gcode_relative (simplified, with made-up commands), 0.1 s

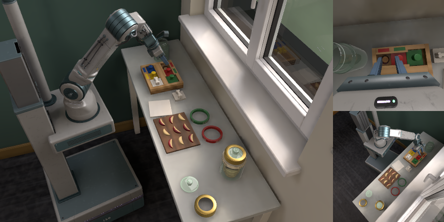R 558 96 89, 48 -8 -87, -17 -99 0, 36. Base. Camera -58 -1118 1079, 32 63 -71, 89 -46 -1

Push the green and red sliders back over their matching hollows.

G91 G1 X-4.9 Y-9.1 Z0.6 A-0.1 B0.4 C0.0 S36.0
